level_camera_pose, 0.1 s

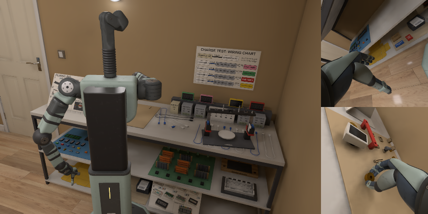R -325 817 1634, -1 100 0, -21 -1 98, 21, tips 13 23 104, 20 56 105, 6 56 104, -8 34 49. L -551 1093 1226, 2 100 1, 4 1 -100, 81, tips 13 10 103, 18 -89 104, 3 -90 105, -11 -90 102. Base. Camera 1620, 1 40 92, 100 -3 0
R419704658499600500479499598021t500500500i500500500m500500500r500500500 L362773556502600501504501400081t500500500i500500500m500500500r500500500 B500500500

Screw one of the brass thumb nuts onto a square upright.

R423697657499600501475499597006t501513496i499493498m500495498r500500498
